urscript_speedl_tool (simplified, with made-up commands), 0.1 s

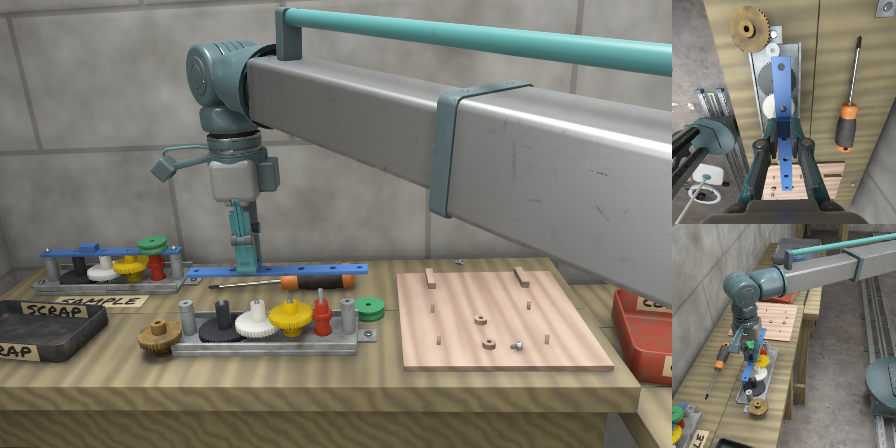R -125 277 639, 1 100 0, 8 0 100, 15. Base. Camera 381, -2 35 94, 100 5 0

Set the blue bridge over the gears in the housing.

speedl(in_tool([0.024, -0.009, 0.033, 0.00, 0.00, 0.00]), a=5)
rq_move(239)
set_base([0.000, 0.000, 0.00])
